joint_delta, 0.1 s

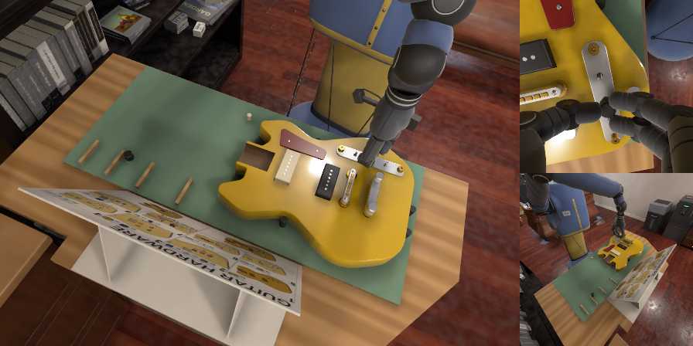R joints 122 -1 -109 102 -60 30 18, 606 240 87, -6 6 -100, -100 4 6, 7, tips 0 -17 159, 15 12 161, -15 14 161. Torso joints 552. Base. Camera 1154 244 716, -47 -24 -85, -56 82 8

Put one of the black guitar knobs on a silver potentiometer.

R498499499500501497500493t500507497i500494497m500489493 B500500500
